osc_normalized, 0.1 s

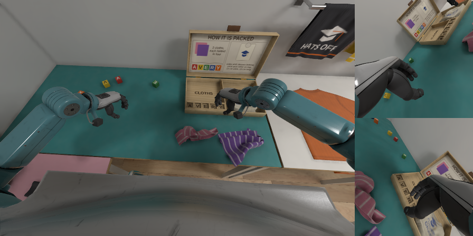R 456 -174 929, 0 0 -100, 87 49 0, 34, tips 15 22 124, 21 71 125, 4 72 125. L 411 264 933, 4 -4 -100, -93 37 -5, 35, tips 15 -22 124, 21 -72 126, 4 -72 125. Base. Head 3 60. Camera 112 4 1417, 50 3 -87, 6 -100 0

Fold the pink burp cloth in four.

[-0.010, 0.000, -0.012, 0.000, -0.001, 0.074, 0.35, 0.000, 0.013, -0.001, 0.000, -0.009, -0.001, 0.000, 0.000, 0.000, -0.024, -0.073, -0.018, -0.051, -0.036, -0.014, 0.28, 0.000, 0.000, 0.000, 0.000, 0.000, 0.000, 0.000, 0.000, 0.000, 0.000, 0.000, 0.000, 0.000, 0.000]
